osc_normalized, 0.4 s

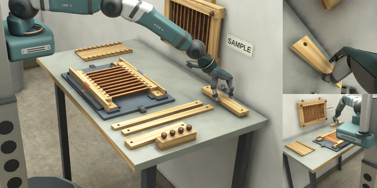R 695 -467 14, -6 -36 -93, 98 -18 0, 26, tips 15 18 124, 15 74 125, 6 44 67. Base. Camera -313 -1532 763, 45 77 -46, 87 -50 1

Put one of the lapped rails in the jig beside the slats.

[-0.478, 0.134, 0.255, -0.051, 0.009, 0.006, 0.78, 0.000, 0.000, 0.000, 0.000, 0.000, 0.000, 0.000, 0.007, -0.013, 0.000, 0.000, 0.000]
